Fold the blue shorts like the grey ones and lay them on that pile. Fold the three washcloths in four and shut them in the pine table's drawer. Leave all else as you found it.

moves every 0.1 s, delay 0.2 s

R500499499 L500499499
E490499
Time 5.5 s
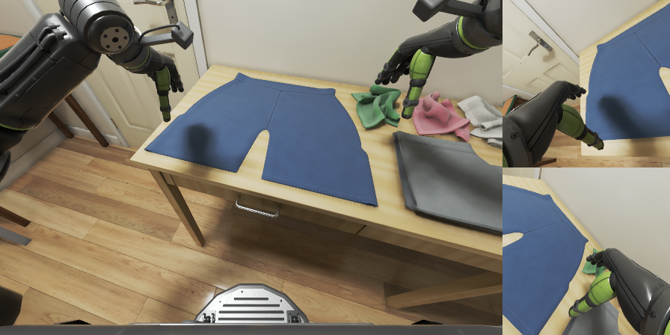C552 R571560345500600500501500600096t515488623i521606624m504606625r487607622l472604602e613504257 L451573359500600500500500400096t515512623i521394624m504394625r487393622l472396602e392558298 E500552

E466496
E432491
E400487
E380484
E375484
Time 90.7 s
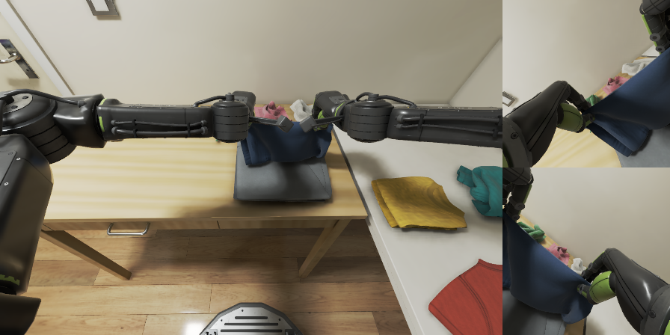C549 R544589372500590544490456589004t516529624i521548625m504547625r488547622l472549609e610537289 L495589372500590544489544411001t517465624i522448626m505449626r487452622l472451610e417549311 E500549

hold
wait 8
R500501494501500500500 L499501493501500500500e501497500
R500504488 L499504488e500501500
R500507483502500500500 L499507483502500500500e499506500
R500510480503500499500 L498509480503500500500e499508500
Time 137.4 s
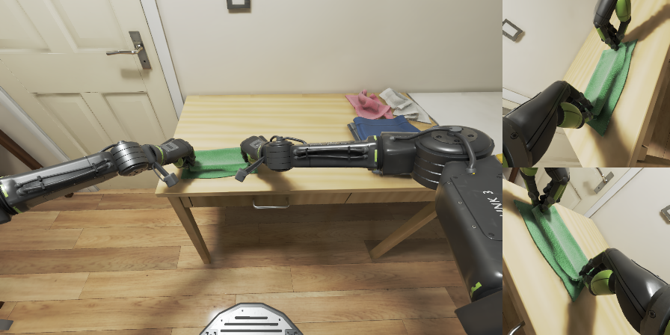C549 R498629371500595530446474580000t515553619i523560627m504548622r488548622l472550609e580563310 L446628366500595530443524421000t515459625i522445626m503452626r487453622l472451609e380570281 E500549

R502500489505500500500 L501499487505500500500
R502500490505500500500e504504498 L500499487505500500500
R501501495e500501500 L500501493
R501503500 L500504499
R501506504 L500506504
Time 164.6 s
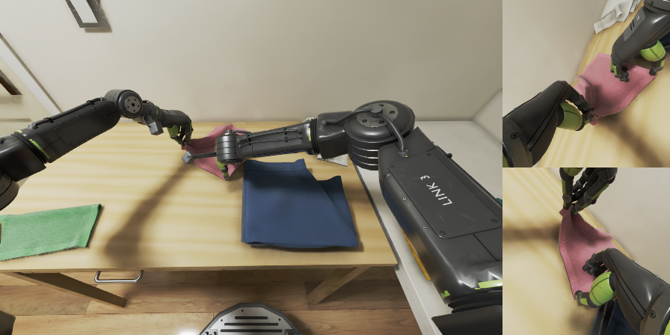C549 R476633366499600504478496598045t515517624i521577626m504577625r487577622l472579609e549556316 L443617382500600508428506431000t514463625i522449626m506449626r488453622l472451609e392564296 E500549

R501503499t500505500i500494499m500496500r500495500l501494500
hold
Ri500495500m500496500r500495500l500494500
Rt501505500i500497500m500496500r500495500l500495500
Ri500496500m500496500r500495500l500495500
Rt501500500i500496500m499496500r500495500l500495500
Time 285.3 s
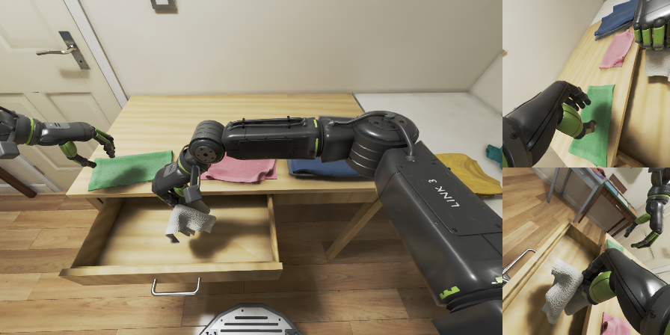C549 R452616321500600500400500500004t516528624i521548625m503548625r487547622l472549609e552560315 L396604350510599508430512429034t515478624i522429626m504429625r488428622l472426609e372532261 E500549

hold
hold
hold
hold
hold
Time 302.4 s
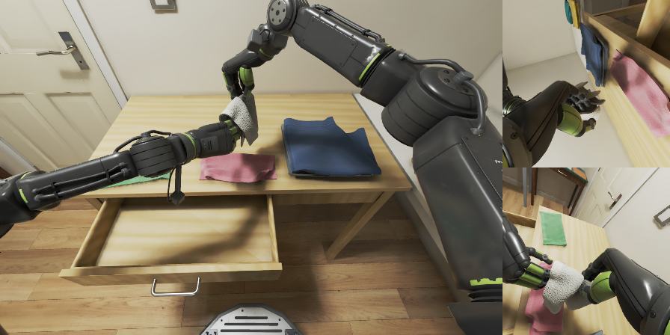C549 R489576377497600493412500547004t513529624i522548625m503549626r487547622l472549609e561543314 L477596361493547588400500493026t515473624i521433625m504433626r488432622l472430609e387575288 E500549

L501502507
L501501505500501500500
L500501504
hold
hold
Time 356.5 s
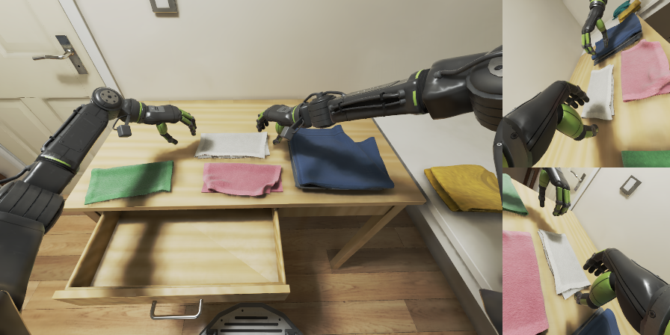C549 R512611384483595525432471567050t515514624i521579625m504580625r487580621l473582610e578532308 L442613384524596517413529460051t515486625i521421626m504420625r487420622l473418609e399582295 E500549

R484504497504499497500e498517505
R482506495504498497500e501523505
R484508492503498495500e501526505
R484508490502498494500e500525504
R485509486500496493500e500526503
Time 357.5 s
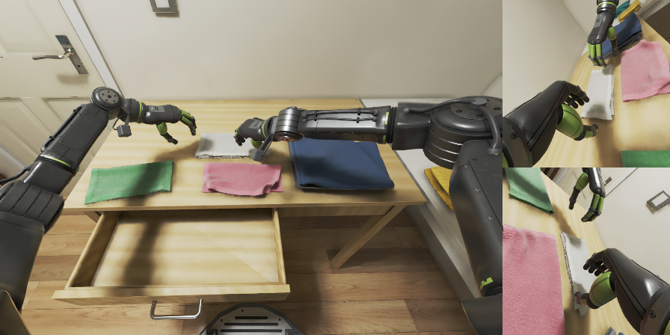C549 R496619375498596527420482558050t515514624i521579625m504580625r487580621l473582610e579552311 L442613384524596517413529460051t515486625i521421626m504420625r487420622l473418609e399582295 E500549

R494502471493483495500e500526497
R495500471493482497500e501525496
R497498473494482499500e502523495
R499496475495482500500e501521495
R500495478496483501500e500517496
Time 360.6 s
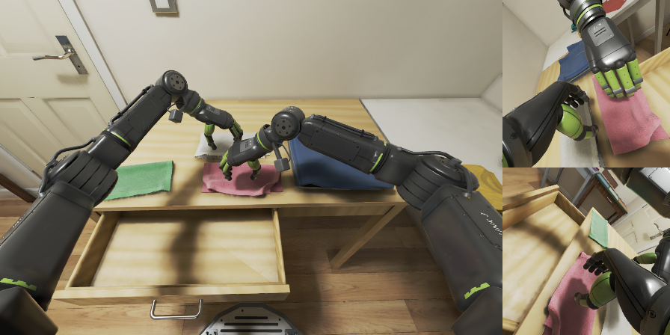C549 R491621347496600507400496500054t515512624i521581625m504581625r487581621l472584610e581577306 L478614373507600494401506491054t515487625i521419626m504418625r487418622l473416609e422577309 E500549

R500503499 L519511493499505502500
R500504499 L514514493500503501500
R500505499 L510516494
R499505499 L506514494
R499503499 L503510495
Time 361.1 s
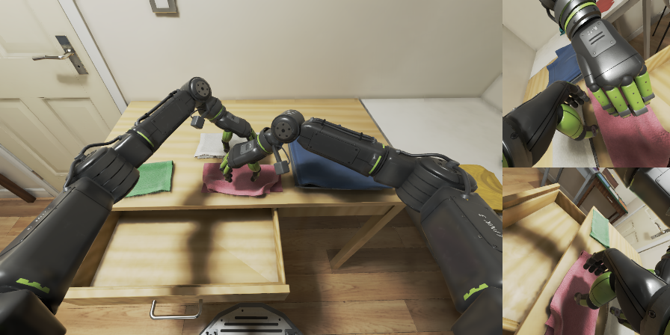C549 R491623347496600507400496501054t515512624i521581625m504581625r487581621l472584610e580578306 L489620370503600493400503501054t515487625i521419626m504418625r487418622l473416609e430577311 E500549

R500501499 L501505497
hold
hold
R500499499
hold
hold
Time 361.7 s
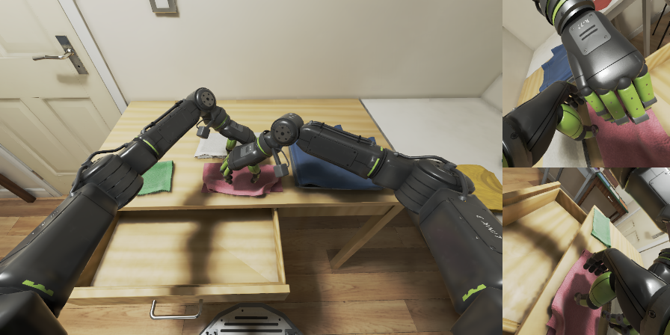C549 R491625347496600507400496500054t515512624i521581625m504581625r487581621l472584610e580579306 L491625369503600493400503501054t515487625i521419626m504418625r487418622l473416609e431580310 E500549

R499499499 L499499499
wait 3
R500501499 L500501498
R500504499 L500504498
R500507499 L500506497
R500509500 L500508496
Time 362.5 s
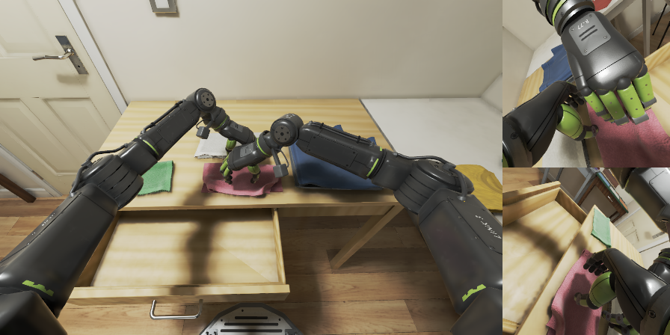C549 R491626347496600507400496500054t515512624i521581625m504581625r487581621l472584610e580580306 L491626369503600493400503501054t515487625i521419626m504418625r487418622l473416609e431581310 E500549

R500509500 L499508496
R500507499500501499500 L499508496
R500505499 L500505497
R500504499500500500500 L500503497
hold
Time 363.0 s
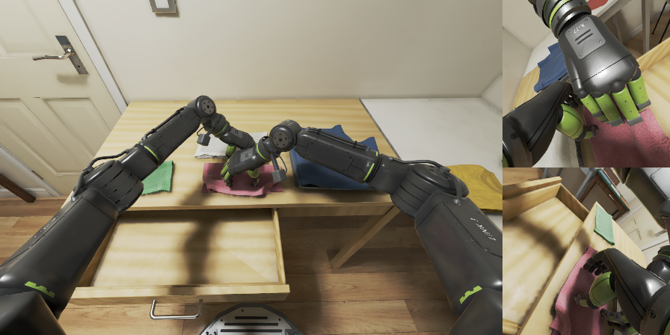C549 R491630347497600507400497501054t515512624i521581625m504581625r487581621l472584610e579581305 L491630368503600493400503501054t515487625i521419626m504418625r487418622l473416609e430583309 E500549

hold
R500499499 L500499499
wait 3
R500501499 L500501499
R500502499 L500503498
R500503499 L500503498
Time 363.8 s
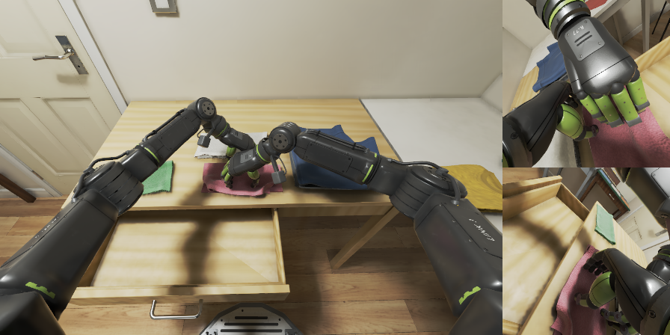C549 R491631347497600507400497501054t515512624i521581625m504581625r487581621l472584610e579582305 L491631367503600493400503501054t515487625i521419626m504418625r487418622l473416609e430583309 E500549

R500504499 L500503499t500501500
R500504499 L500504499m499500500
R500504500
hold
L500504499
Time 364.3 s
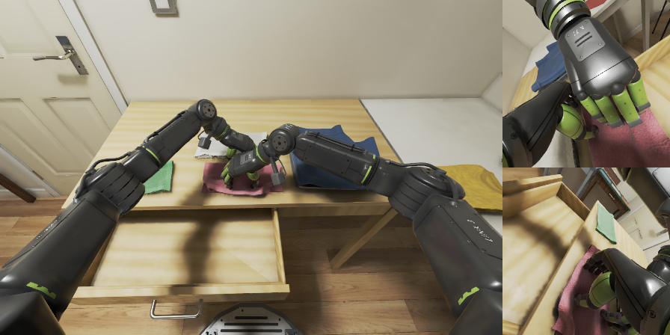C549 R491633348497600507400497501054t515512624i521581625m504581625r487581621l472584610e579583305 L491632368503600493400503501054t515488625i521419626m504419625r487418622l473416609e431584309 E500549

Rt500501501i501501500
hold
Li501499500
Lt501499499i501499499m500499501
Rt500505500i500495500m500495500r500495500l500497500 Lt501495500i500505500m500504501r500505500l500504500
R500504499 Li500505500
Rm500495500r500495500l500497500 Lt500495500i500505500m500505500r500505500l500504500
Ri500495500m500495500r500495500l500497500 Lt500495500i500505500m500505500r500505500l500504500
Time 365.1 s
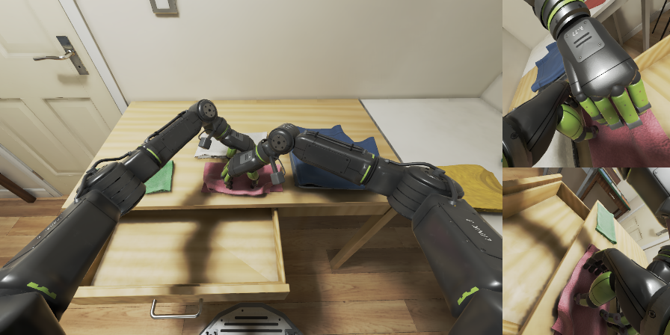C549 R491633348497600507400497501053t515512625i521580625m504580625r487580621l472583610e578583306 L491632368503600493400503501054t515488624i521420625m504420625r487419622l473417609e431584309 E500549

R500503499i500495500m500495500r500495500 Li500505500m500505500r500506500l500504500
Rt500505500i500495500m500495500r500495500l500497500 Lt500495500i500505500m500505500r500506500l500504500
Ri500495500m500495500r500495500l500497500 L499504499t501500500i500505500m500505500r500506500l500504500
Rt500506500i500495500m500495500r500495500 Li500505500m500505500r500506500l500504500
R500504499i500495500m500495500r500495500l500497500 Lt500501500i500505500m500505500r500506500l500504500
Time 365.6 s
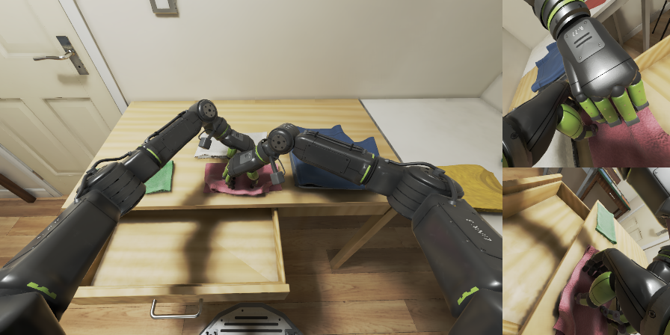C549 R491633348497600507400497501044t515513625i521573625m504573625r487572621l472578610e578583306 L491632368503600493400503501043t515485624i521427625m504427625r487429622l473424609e431584309 E500549

Rt500507500i500495500m500495500r500495500l500497500 L499504498i500506500m500505500r500506500l500504500
Ri500495500m500495500r500495500l500497500 Li500506500m500505500r500506500l500504500
Rt501507500i500495500m500495500r500495500l500496500 Lt500499500i500506500m500504500r500506500l500505500
Rt501508500i500495500m500495500r500495500l500496500 L498505499i500506499m500504500r500506500l500505500
Rt501508500i500494500m500495500r500495500l500495500 Li500507499m500504500r500506500l500505500
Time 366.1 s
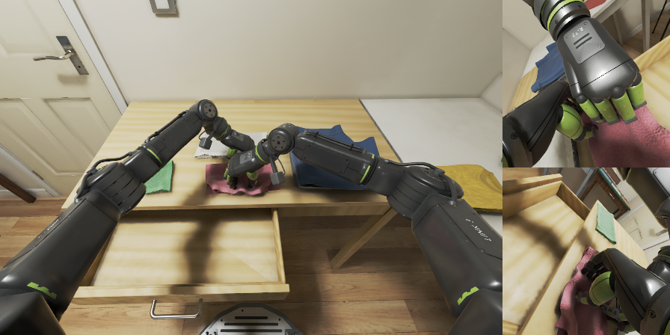C549 R491633348497600507400497501034t514517625i521566626m504565625r487564621l472573610e578583306 L492632368503600493400503501037t515486624i521435626m504434625r487438622l473430609e431584309 E500549

Rt501509500i500494500m500494500r500495500l500495500 L498504499m500504500r500506499l500505500
Rt501509500i500494500m500494500r500495500l500494500 Li500505500m500504500r500506499l500505500
Rt501509499i500493499m500494499r500495500l500494499 Li500504500m500504501r500506500l500506500
Rt501510499i500492499m500494499r500495500l500493499 Li500505500m500503501r500505500l500506500
R501504498t501509499i500493499m500494499r500495500l500494500 Li500505500m500504500l500506500
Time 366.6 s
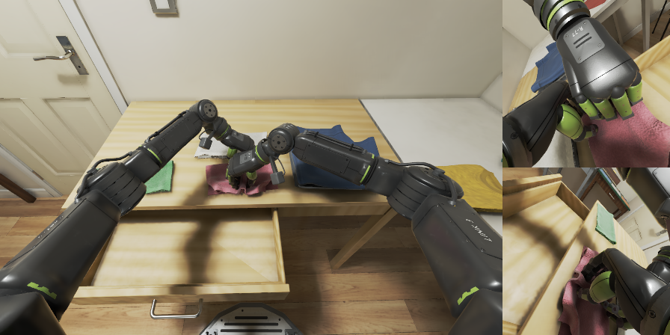C549 R491633348497600507400497501019t514525625i521559626m504558626r487556622l472566610e578583306 L492633368503600493400503501029t515486624i521443625m504440625r487448621l473438609e431584309 E500549

Rt501503499i500493499m500494499r500495500l501495500 Li500506500m500505500l500506500
Ri499498499m500494499r500495500l501495500 Li500506499r500501500l500506500
Rm500493499l500495500 Li500506498m500504500l500505500
Rt502512498i499494498m500497498l500493500 Lm500504500
Rt504526492i499486495m501495496 Lm500504500
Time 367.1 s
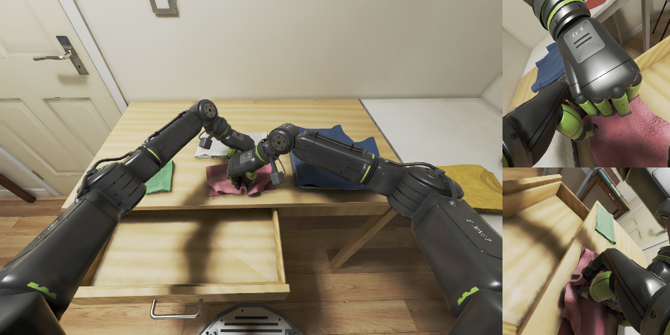C549 R490633348496600507400496501011t513527625i521554626m504552626r487549622l473555609e578583306 L492632368503600493400503501022t515485624i521450626m504447625r487453622l472449610e432584309 E500549

Rt506538485i499480491m501491494 Lm500504500
Rt506539482i498479490m501489494 Lt500486499i499501500m499500500
R501505499i499479490 Lt501472495i498508497m500503498
Ri499478490m502488494 Lt503460488i498516492m501507496
R501504498t507537483 Lt504462486i498519490m501510496
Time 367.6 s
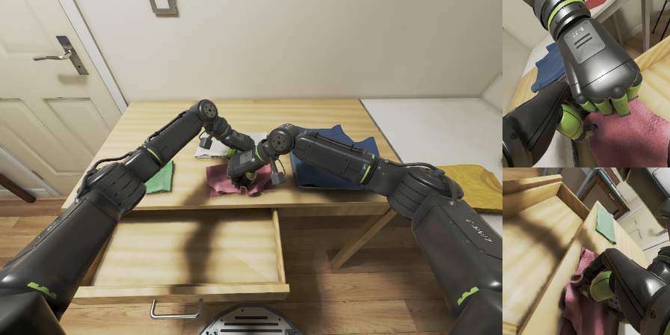C549 R490633348496600507400496501005t513532624i520553626m502552626r487548623l472549609e578583306 L492632368503600493400503501014t515481624i521452625m504451624r487453622l472451610e431584309 E500549

Rt507538482i498477489m503487494 L499504499t504465486i498520490m501510496
R500505498 Lm501510496
Rt506539482m504487494 L500504499t504464485m502510495
R500504498 Lt504463485
hold
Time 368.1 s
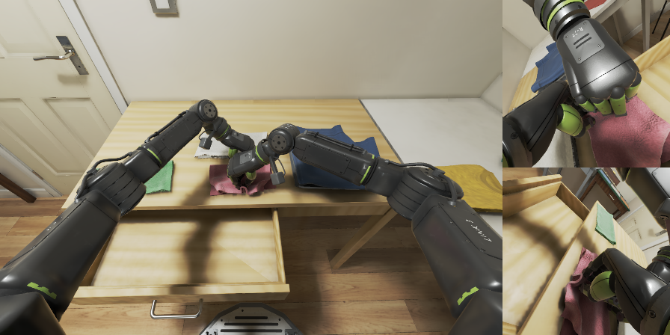C549 R490633348496600507400496501004t513532624i521551626m501552626r487548622l472549609e578583306 L492633368503600493400503501003t515472623i521453625m503454624r487453622l472451610e431584309 E500549

R499505498m502486493 L500505499t504463484
Lt504462484
R499504498i497477489 L500504499
Rt507540481 L501504499
R499504498 L501504499500500499500
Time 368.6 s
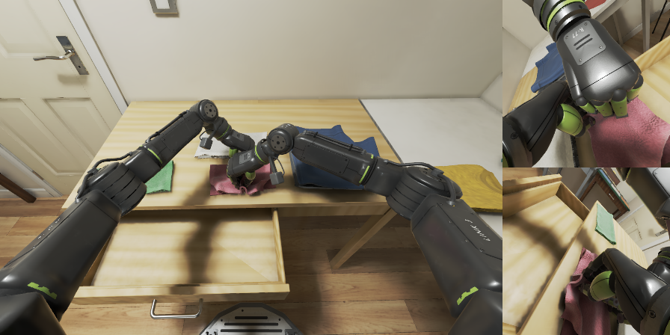C549 R490633349496600507400496501004t513532624i521551626m501551626r487548622l472549609e578583306 L492633368503600493400503501003t515471624i521453625m503454624r487453622l472451610e432584309 E500549

L501504499
R499504498
R498504498 L501504499
L501504499
L502504499
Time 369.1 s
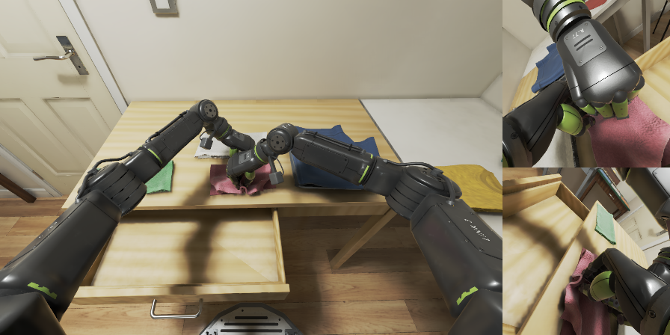C549 R490633349497600507400496501004t513532625i522550626m501551626r487547622l472549609e577583306 L492632368504600493400504501003t515471624i521453625m503454624r487453622l472451610e432584309 E500549

R499504498
R498504498
L501503499
hold
L501504499
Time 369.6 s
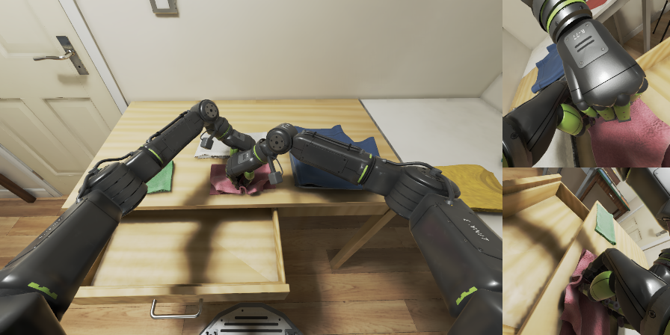C549 R489633349497600507400497501004t513532625i522550626m501551626r487547622l472549609e577583306 L493632368504600493400504501003t515471624i521453625m503454624r487453622l472451610e432584309 E500549

hold
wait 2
R499494498 L500495499
R499485498 L500485499
R500477498m504486493 L500477499
R500473498 L500473498
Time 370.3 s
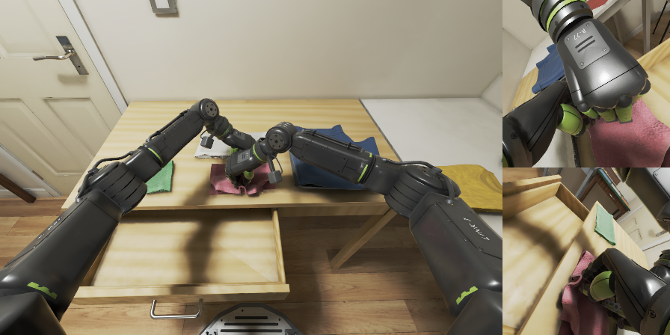C549 R489631348497600507400497501004t513532625i522551626m501551626r487547622l472549609e577582306 L493631367504600493400504501002t515470624i522453625m502454625r487453622l472451610e432584309 E500549

R500472498t506541481 L500472498
R500472498i496477489 L500472498
R500472499 L500472499
R499472498 L499472499
R497470496t506542480 L497470496
